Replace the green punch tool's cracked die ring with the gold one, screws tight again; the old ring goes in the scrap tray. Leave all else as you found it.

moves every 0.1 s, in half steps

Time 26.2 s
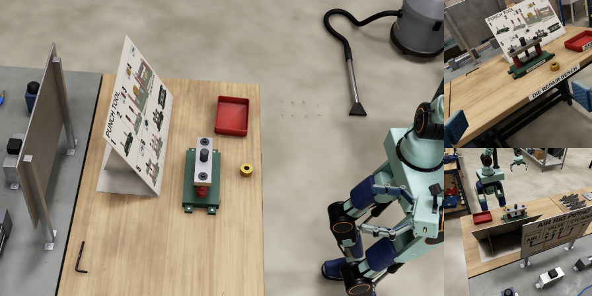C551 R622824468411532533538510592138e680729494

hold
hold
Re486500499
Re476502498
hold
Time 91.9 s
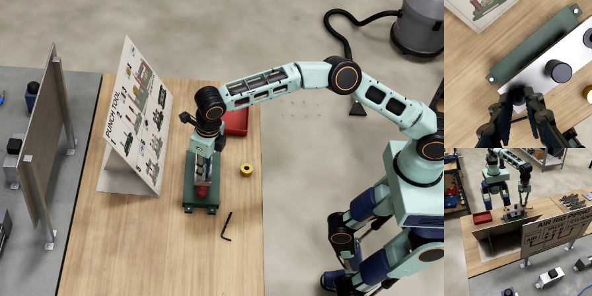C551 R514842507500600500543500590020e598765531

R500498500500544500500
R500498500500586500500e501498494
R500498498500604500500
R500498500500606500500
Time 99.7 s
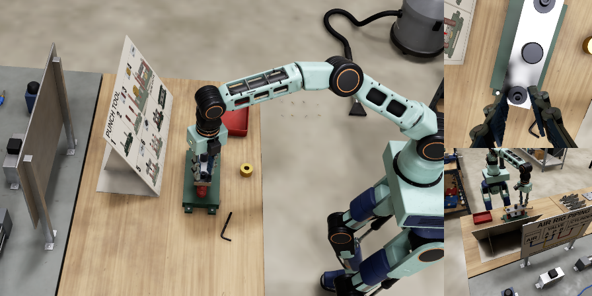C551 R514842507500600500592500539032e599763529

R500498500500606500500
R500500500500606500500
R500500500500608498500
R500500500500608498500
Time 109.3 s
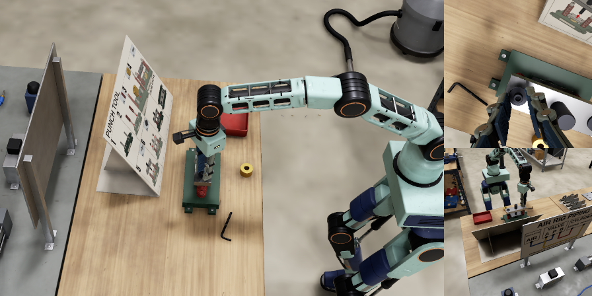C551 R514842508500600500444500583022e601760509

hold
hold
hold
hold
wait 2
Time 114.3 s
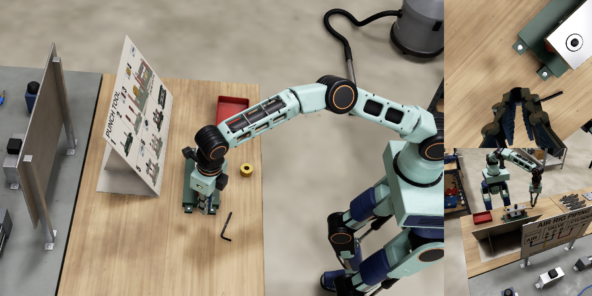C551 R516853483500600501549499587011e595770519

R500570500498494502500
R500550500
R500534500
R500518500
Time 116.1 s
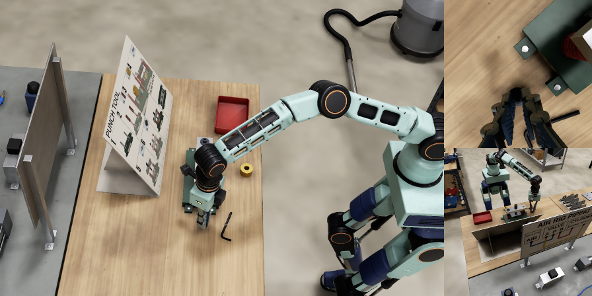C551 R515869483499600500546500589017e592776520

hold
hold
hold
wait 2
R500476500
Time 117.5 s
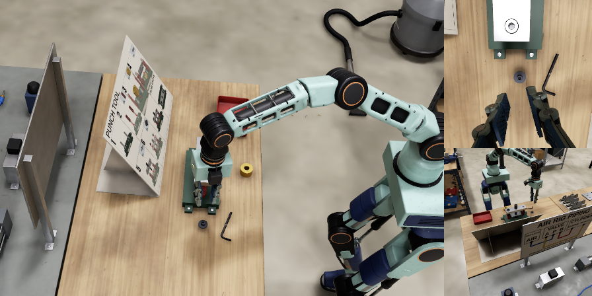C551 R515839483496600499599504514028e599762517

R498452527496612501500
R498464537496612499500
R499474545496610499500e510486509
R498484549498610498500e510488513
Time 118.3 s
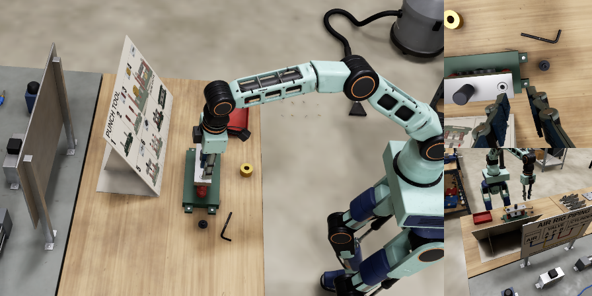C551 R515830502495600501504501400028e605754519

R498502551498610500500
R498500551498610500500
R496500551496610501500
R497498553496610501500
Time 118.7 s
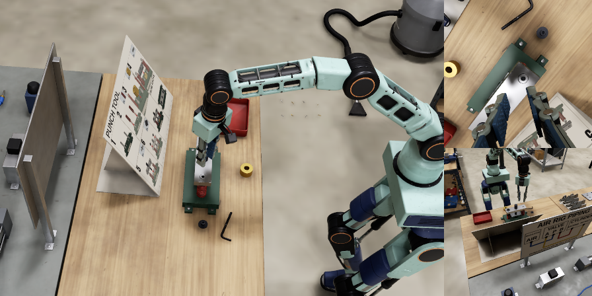C551 R514830513495600502429499429028e605753519

R497500555496610501500
R499500555496610501500
R500500559496610501500
R498500563496610499500
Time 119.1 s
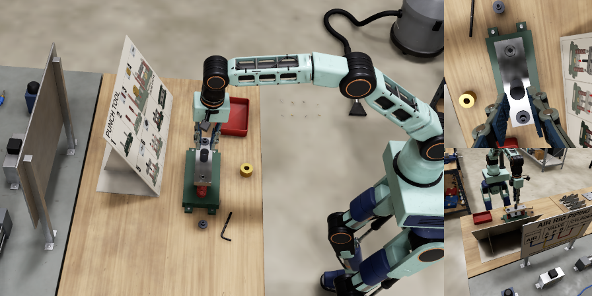C551 R514830525497600502400497505028e604754521

R497502565496604499500
R496508561498592498500
R497514553498580498500
R499522533498562498500
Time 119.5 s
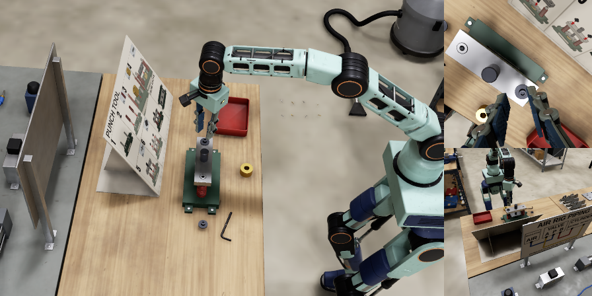C551 R514831538499600501427499569028e602758524

R500526514498544498500
R500518502500522500500
hold
hold
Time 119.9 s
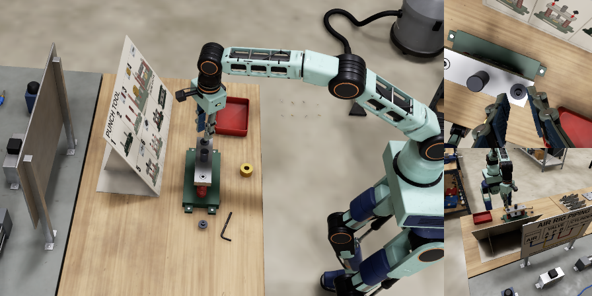C551 R514835540500600500443500582028e601759524

hold
R502514502500500498493
R505528503
R505534503
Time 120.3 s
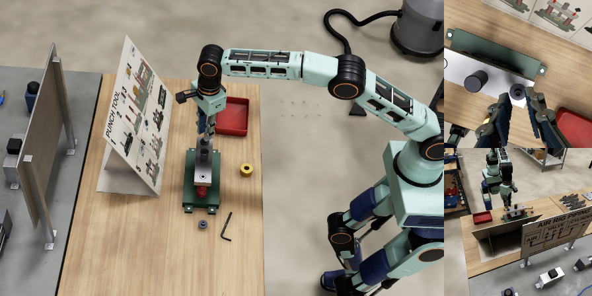C551 R514838540500600500443500582021e601760524

R504526501
R502520500
R500516500500500500500e497504507
R500510500e497504509
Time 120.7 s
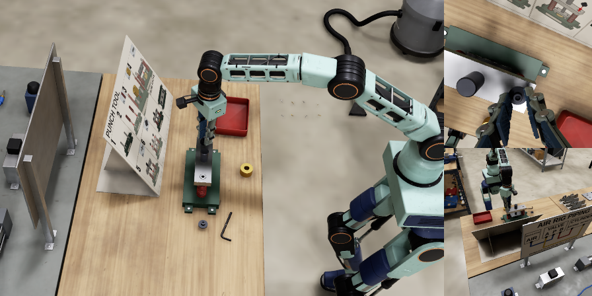C551 R515842540500600500443500582021e600760525

hold
hold
R500500500500500500479
hold
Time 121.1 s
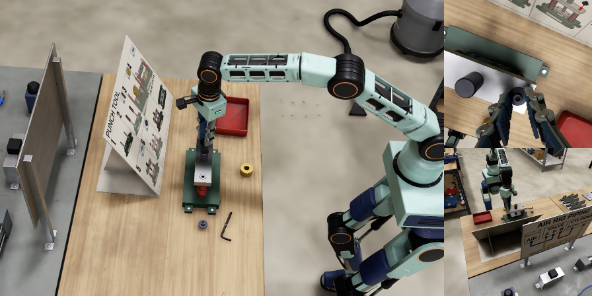C551 R515843540501600500443500582019e600760525

hold
hold
R500500500
hold
hold
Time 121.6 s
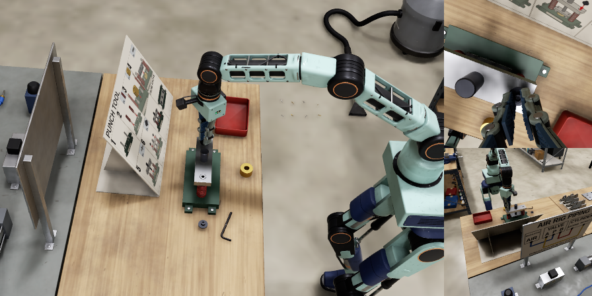C551 R515843540501600500443500582011e600760525

R500500500500456500500
R500500500500412500500
R500500500500394500500
R500500500498392500500
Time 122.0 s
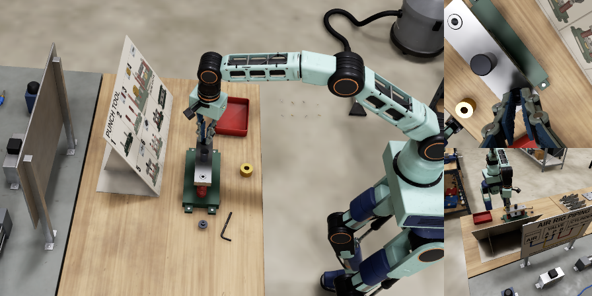C551 R515843540501600501406500533011e601760527

R500500500498394500500
R500500500498394500500
R500500500500392500500
R500500502498392500500
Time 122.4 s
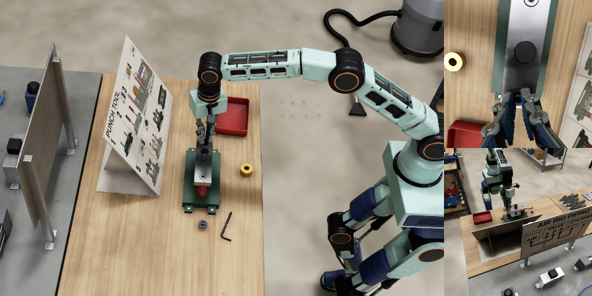C551 R515843540501600501411501455011e601760531

R502500502498392500500
R502500502500394500500
R502500502500394500500
R502500502500392498500
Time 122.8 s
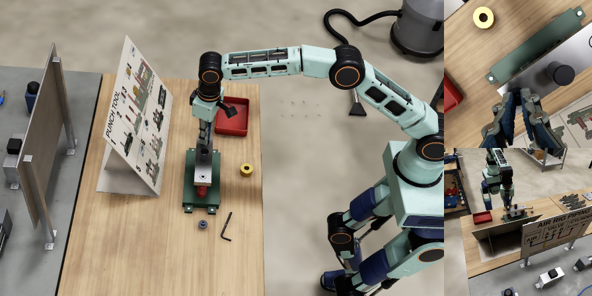C551 R515843540500600500471500404011e601760534

R502500502500394498500
R502500502498394500500
R502500502498394500500
R502500502500392500500e500508524
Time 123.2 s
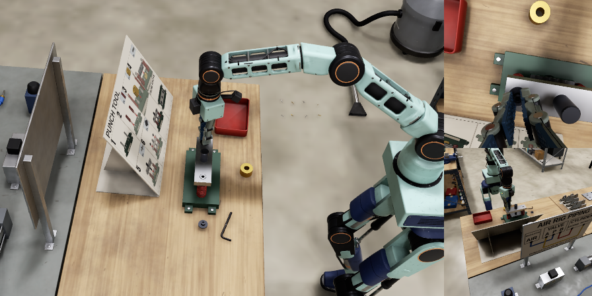C551 R514843540500600500549500413011e602761538

R502500502500392500500
R503500504500394500500
R503500504500392500500
R503500504500394498500
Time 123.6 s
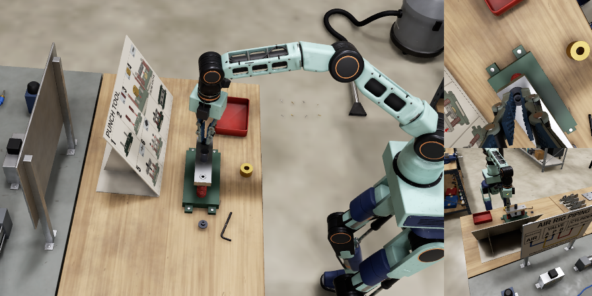C551 R515843540500600500597500475011e602763542

R503500504500394498500
R503500504500394500500
R503500504498392500500
R503500504498394500500
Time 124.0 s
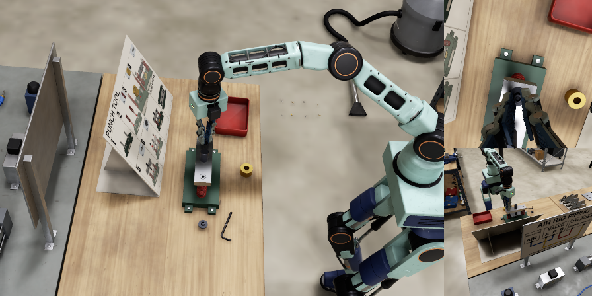C551 R515843540501600500585500552011e602764545

R501500504500394500500
R501500504500400500500
R501500504500436500500
hold
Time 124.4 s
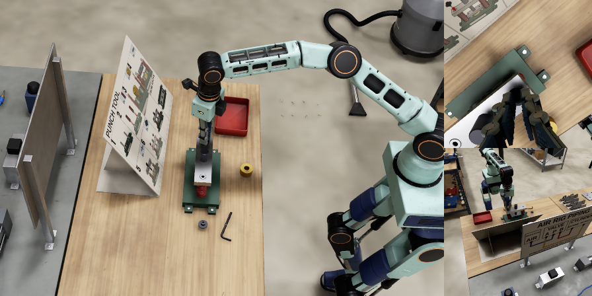C551 R515843540501600500542500591011e602766547

hold
hold
R501500504500502500510
R501500504500502500509
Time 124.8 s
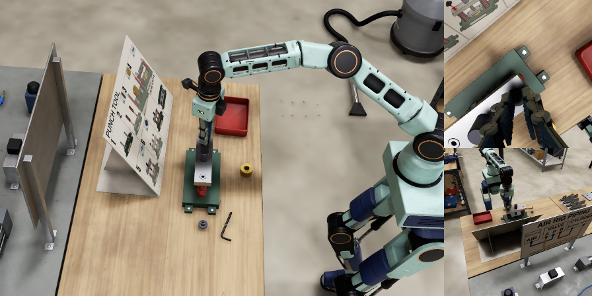C551 R515843541501600500543500590019e602766548

hold
R499500496500500500500
R499500496500524500512
R500498498502566500500
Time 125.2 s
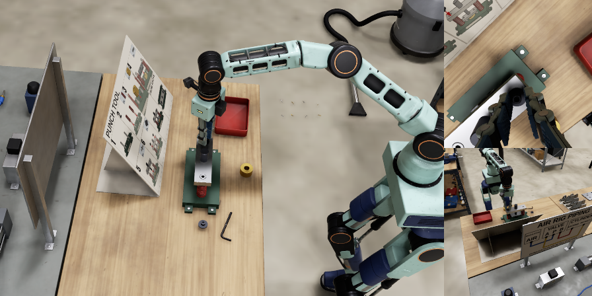C551 R515843540501600500555500584023e602766547

R500498500502596500500
R500498500500606500500e501492492
R500498500500608500500
R500498500500608500500
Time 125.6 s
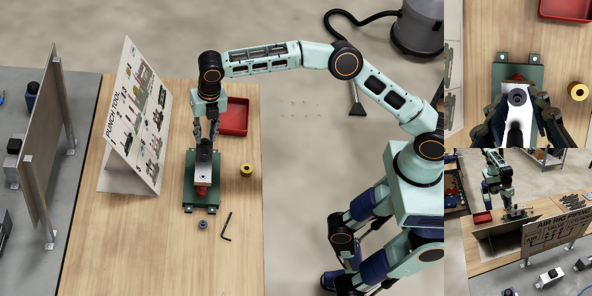C551 R515842540501600500598499519032e602764545

R500500498502606500500
R500500500502606498500
R500500500500606500500
R500500502500608500500
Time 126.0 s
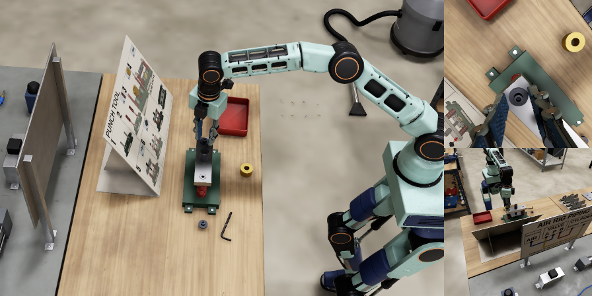C551 R515843540501600500587499452032e602762541

R502500500500606500500
R500500500502606500500
R500500500502608500500
R500500500500606500500e499498492
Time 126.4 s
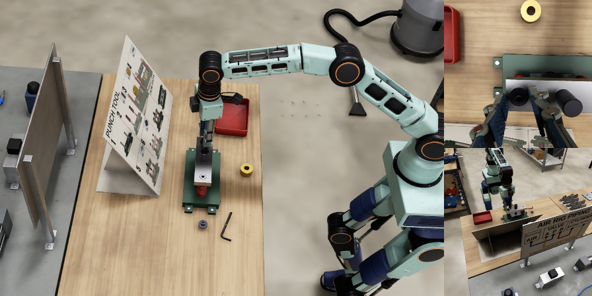C551 R515842540501600500516500401032e602761537

R500500498500608500500
R500500500500608500500
R500498498500606500500
R500500500500606498500
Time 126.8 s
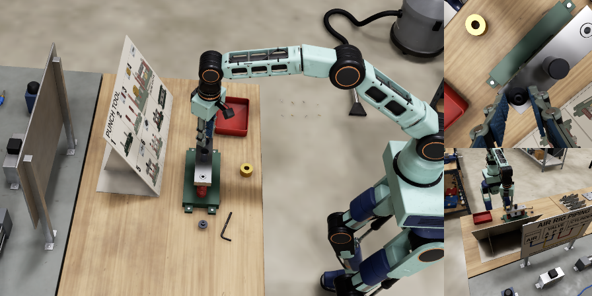C551 R515842540501600500440500420032e602760534

R500500500502606498500
R500502500502608500500
R500500500502606502500
R500498502500606500500
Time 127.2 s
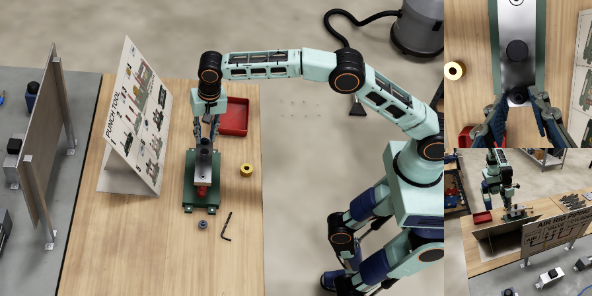C551 R515842540501600501402501479032e601760530

R500500498500606500500
R500502500500606500500
R500502498500608500492
R500502500502606500500
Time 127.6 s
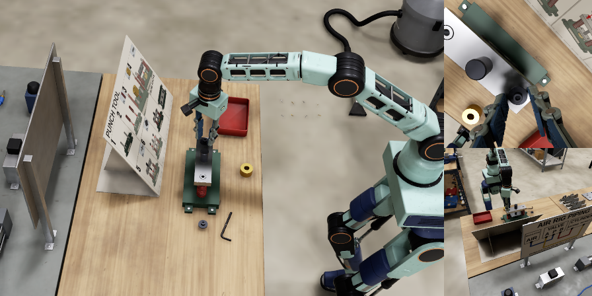C551 R515843540500600500423500564030e601760527

R500502500502582498500
R500502500500540500500
hold
hold
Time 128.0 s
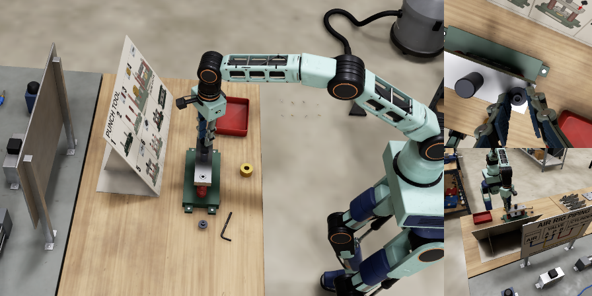C551 R515843540500600500443500582024e600760525

R500500500500498500476
R500500500
hold
hold
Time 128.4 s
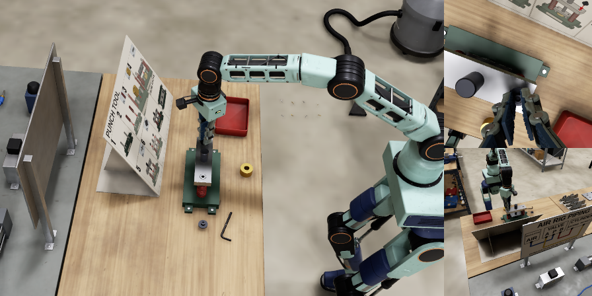C551 R515843540501600500443500582011e600760525

hold
hold
R500500500500456500500
R500500500500412500500
R500500500500394500500
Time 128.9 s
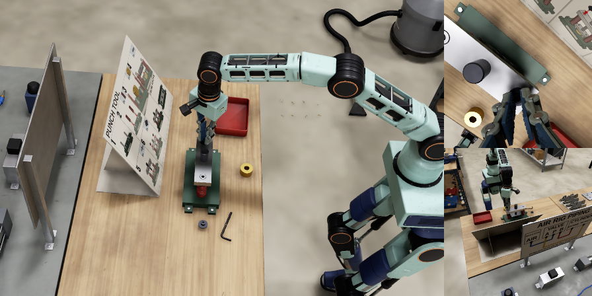C551 R515843540501600500414500552011e600760526

R500500500498392500500
R500500500498392500500e502500526
R500500500498394500500
R500500500498394500500
